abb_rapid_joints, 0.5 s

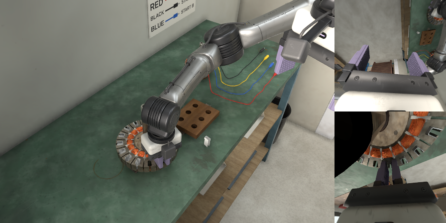R joints 65 26 -68 59 66 -87 121, 660 -238 88, 1 0 -100, -100 2 -1, 12. L joints 100 11 -68 79 96 -115 71, 531 11 470, 0 0 -100, 0 -100 0, 94. Torso joints 369. Base. Camera 912 208 746, -38 -63 -68, -85 52 0
T_ROB_R: MoveAbsJ [65.2,25.9,-68.4,58.9,65.6,-86.7,120.7], vmax, fine, tool0;
T_ROB_R: g_MoveTo 11.7;
T_ROB_L: MoveAbsJ [99.8,11.1,-68.0,78.9,95.5,-115.1,71.0], vmax, fine, tool0;
T_ROB_L: g_MoveTo 94.0;
Set_torso [368.8];
Set_base [0.0,0.0,0.0];

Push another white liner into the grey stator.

T_ROB_R: g_MoveTo 27.0;
Set_base [0.1,-0.2,0.0];
